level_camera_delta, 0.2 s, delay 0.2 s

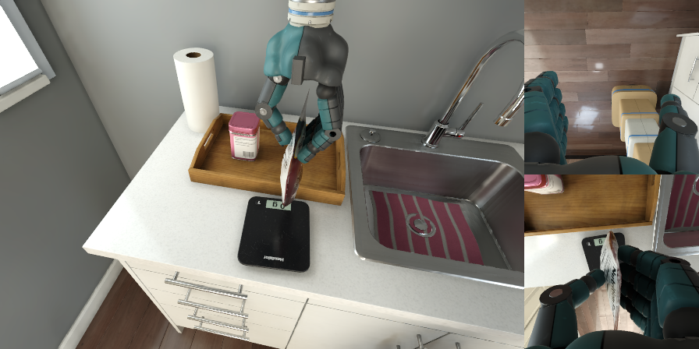R 72 278 374, 3 100 -8, 96 -5 -27, 16, tips 0 -23 179, 43 20 182, 14 20 182, -14 20 182, -43 20 182. L -344 391 -366, 0 100 0, 19 0 98, 156, tips 0 97 180, 43 -93 183, 14 -93 183, -14 -93 183, -43 -93 183. Camera 510, 2 71 70, 100 -3 0

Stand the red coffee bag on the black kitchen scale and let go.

R481525426499500500485t500514495i500491497m500495498r500495498l500493497 L500500500
